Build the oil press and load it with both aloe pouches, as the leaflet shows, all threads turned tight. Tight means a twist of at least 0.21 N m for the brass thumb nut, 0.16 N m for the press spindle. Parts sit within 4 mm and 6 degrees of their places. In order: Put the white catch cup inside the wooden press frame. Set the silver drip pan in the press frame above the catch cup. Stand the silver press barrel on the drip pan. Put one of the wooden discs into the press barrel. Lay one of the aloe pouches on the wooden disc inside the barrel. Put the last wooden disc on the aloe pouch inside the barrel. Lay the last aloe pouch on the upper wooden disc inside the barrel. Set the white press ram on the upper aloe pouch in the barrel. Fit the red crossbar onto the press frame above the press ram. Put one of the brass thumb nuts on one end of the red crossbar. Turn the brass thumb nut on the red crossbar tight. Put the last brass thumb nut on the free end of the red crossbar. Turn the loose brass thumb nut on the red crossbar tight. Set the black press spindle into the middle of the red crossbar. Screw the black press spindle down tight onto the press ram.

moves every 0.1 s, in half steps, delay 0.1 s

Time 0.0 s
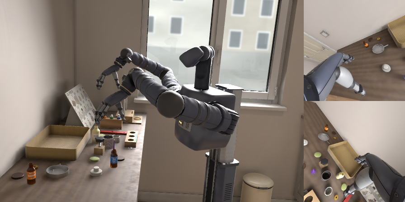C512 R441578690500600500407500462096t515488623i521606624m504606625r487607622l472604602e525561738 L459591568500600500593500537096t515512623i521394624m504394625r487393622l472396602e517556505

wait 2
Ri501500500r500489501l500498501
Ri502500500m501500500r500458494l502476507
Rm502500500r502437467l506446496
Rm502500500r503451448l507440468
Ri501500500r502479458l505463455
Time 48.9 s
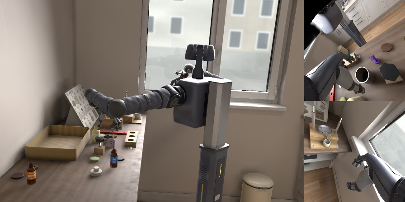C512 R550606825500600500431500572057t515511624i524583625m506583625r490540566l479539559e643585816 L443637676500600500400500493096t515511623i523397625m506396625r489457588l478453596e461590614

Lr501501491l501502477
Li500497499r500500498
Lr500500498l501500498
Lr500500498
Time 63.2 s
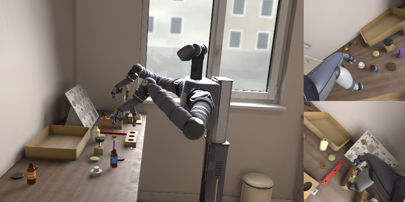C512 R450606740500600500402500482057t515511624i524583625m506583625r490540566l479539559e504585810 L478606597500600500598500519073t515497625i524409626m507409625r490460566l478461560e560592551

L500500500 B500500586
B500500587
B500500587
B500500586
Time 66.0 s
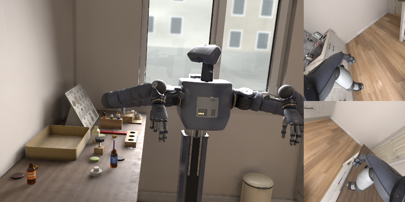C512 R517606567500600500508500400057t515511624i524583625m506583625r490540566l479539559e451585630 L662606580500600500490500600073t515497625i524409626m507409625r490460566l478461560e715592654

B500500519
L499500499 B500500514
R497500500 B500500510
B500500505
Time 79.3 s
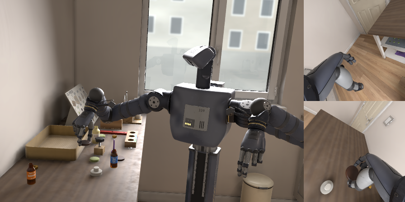C512 R429621580500600500456500410032t515516624i515581625m506545564r490542558l478541552e443615670 L584606493500600501544500590073t515497625i524409626m507409625r490460566l478461560e667592528

R500488500e501488499 L500486500e500486500
R500474500e501474499 L500474500e501470501
R500460500e499462499 L501462501e501460501
R501450501e494454497 L501450501e496460496
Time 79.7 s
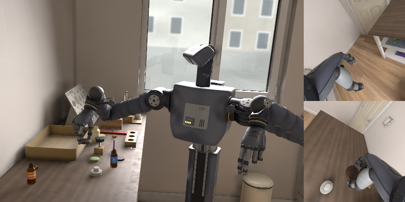C512 R428617580500600500456500410032t515516624i515581625m506545564r490542558l478541552e442610670 L584602493500600501544500590073t515497625i524409626m507409625r490460566l478461560e667587528

R501454501e496456499 L500454500e496462496
R500464500e500464500 L500464500e499466499
R499468499t502507499e501466499 L500468500e501466501
R500464500e501464499 L500464500e500462500
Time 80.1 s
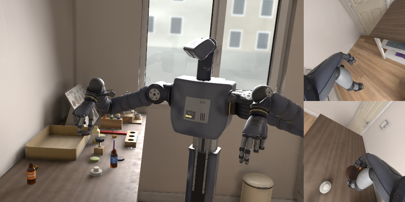C512 R429608580500600500456500410032t515516624i515581625m506545564r490542558l478541552e442601670 L584592493500600501544500590073t515497625i524409626m507409625r490460566l478461560e666579527

R500460500e500460500 L500462500e500462500
R500460500e500460500 L500462500e500462500
R500460500e500460500 L500460500e500460500
R500460500e500460500 L500458500e500460500
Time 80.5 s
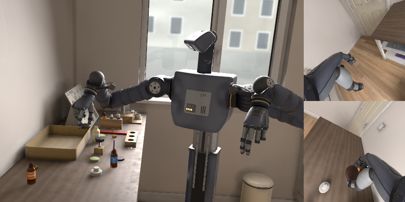C512 R428599580500600500456500410032t516516624i515581625m506545564r490542558l478541552e442593670 L584584493500600501544500590073t515497625i524409626m507409625r490460566l478461560e666570527

R501460501e500460500 L501460501e500460500
R501464501t499507499e500462500 L501464501e501462501
R500468500e501466499 L500466500e501464501
R500476500e506472500 L500474500e504464504
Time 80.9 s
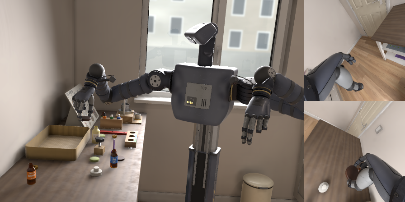C512 R429591580500600500456500410032t515516624i515581625m506545564r490542558l478541552e442584670 L584575493500600501544500590073t515497625i524409626m507409625r490460566l478461560e666562527

R500488500
hold
hold
hold
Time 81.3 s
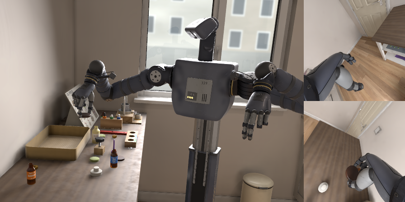C512 R429589580500600500456500410032t515516624i515581625m506545564r490542558l478541552e443583670 L584573493500600501544500590073t515497625i524409626m507409625r490460566l478461560e667559528

hold
hold
B500500497
B500500491
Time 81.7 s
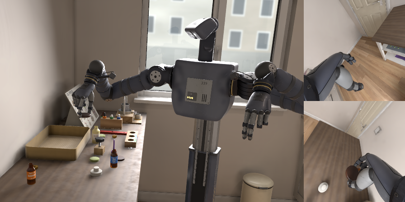C512 R429588581500600500456500410032t515516624i515581625m506545564r490542558l478541552e443583670 L583573493500600501544500590073t515497625i524409626m507409625r490460566l478461560e666559528

B500500483
B500500476
R497500503 B500500469
L497498500 B500500463
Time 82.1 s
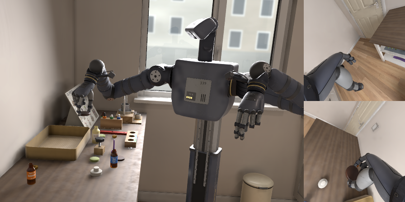C512 R425588590500600500450500414032t515516624i515581625m506545564r490542558l478541552e446583679 L574573492500600501550500587073t515497625i524409626m507409625r490460566l478461560e659559521

B500500457
L499500501 B500500452
B500500446
R500500503 B500500440
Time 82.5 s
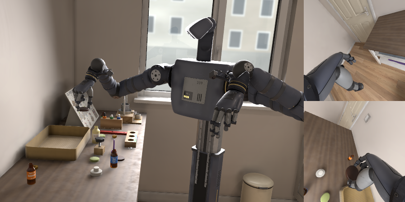C512 R421588612500600500438500422032t515516624i515581625m506545564r490542558l478541552e454583696 L554573493500600501562500578073t515497625i524409626m507409625r490460566l478461560e642559509

B500500435
L499498501 B500500432
B500500428
B500500424
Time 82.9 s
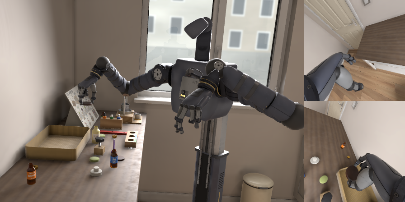C512 R420589643500600500423500436032t515516624i515581625m506545564r490542558l478541552e471583719 L525573500500600501577500564073t515497625i524409626m507409625r490460566l478461560e615559497

R501498501 L500500500 B500500422
B500500420
B500500418
B500500416
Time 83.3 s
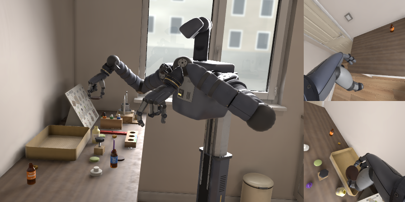C512 R428588679500600500410500457032t515516624i515581625m506545564r490542558l478541552e495583740 L495573514500600501590499543073t515497625i524409626m507409625r490460566l478461560e581559490

B500500416
B500500416
B500500417
B500500419
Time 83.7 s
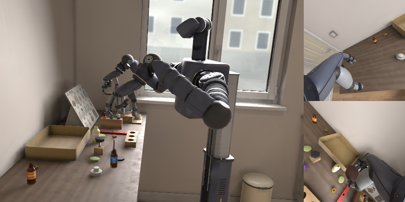C512 R445588714500600500402500481032t515516624i515581625m506545564r490542558l478541552e526583756 L468573537500600500598499519073t515497625i524409626m507409625r490460566l478461560e545559492

B500500421
B500500423
B500500426
B500500430
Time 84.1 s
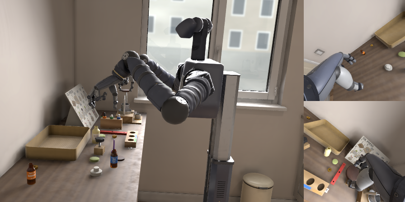C512 R468588741500600500400500505032t515516624i515581625m506545564r490542558l478541552e556583763 L449573564501600500600499495073t515497625i524409626m507409625r490460566l478461560e513559501

B500500434
B500500439
R499500499 L501500499 B500500444
B500500449
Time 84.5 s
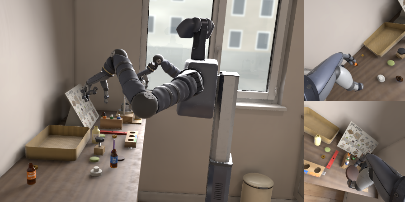C512 R491589758500600500403500524032t515516624i515581625m506545564r490542558l478541552e581583763 L439573588501600500597499476073t515497625i524409626m507409625r490460566l478461560e490559514

B500500455
B500500461
L500500497 B500500468
R499498499 B500500474
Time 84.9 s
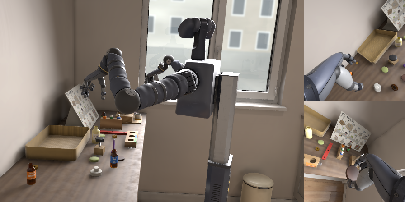C512 R507589767500600500407500536032t515516624i515581625m506545564r490542558l478541552e598583761 L434573604501600500594499465073t515497625i524409626m507409625r490460566l478461560e477559525

B500500481
B500500488
R497500497 L500500497
B506500500
